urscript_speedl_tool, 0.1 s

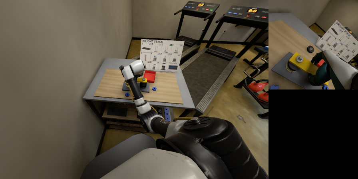R 18 509 540, 1 100 0, 10 0 99, 34, tips 15 23 124, 23 72 125, 6 73 125, -10 40 63, -21 39 57. Base. Head -28 49. Camera 1506, 0 76 64, 100 0 0

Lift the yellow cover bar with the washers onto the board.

speedl(in_tool([-0.008, 0.002, -0.088, 0.00, 0.00, 0.00]), a=5)
rq_move(203)
set_thumb([0.000, 0.000, 0.000])
set_index([0.000, 0.000, 0.000])
set_middle([0.000, 0.000, 0.000])
set_ring([0.000, 0.000, 0.000])
set_little([0.010, 0.007, -0.004])
set_base([0.000, 0.000, 0.00])
set_head([0.00, 0.00])
